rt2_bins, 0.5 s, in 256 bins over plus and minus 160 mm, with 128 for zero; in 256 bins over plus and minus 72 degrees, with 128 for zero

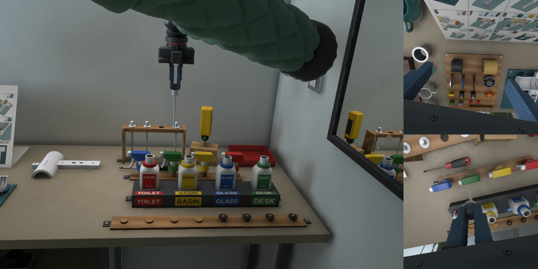R 828 -314 1138, 1 0 -100, 18 -98 0, 10. L 716 569 1108, 0 0 -100, 0 -100 0, 110. Base. Camera -258 -466 1383, 93 5 -35, 8 -100 7

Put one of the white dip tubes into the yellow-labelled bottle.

0 44 85 126 128 128 128 255 128 128 128 128 128 128 0 128 128 128
